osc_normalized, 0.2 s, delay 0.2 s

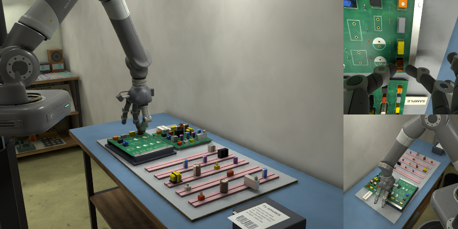R 362 378 879, -4 7 -100, -60 80 8, 16, tips 0 -20 175, 30 96 176, 0 19 177, -30 103 173. Base. Camera 580 -985 1301, -6 96 -27, 100 5 -3

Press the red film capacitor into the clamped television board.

[0.162, -0.181, 0.029, 0.000, -0.005, -0.013, 0.74, 0.000, -0.007, 0.005, 0.000, 0.084, -0.048, 0.000, 0.009, 0.010, 0.000, 0.073, -0.052, 0.000, 0.000, 0.000]
